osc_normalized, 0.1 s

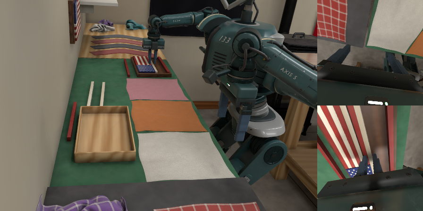R 274 -504 40, 0 0 -100, -100 -3 0, 16. L 219 420 172, 0 0 -100, 0 -100 0, 110. Base. Camera 538 1061 535, -18 -89 -43, -98 16 8

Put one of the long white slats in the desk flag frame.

[0.000, 0.000, 0.009, 0.000, 0.000, 0.000, 0.71, 0.000, 0.000, 0.000, 0.000, 0.000, 0.000, -1.00, 0.000, 0.000, 0.000]
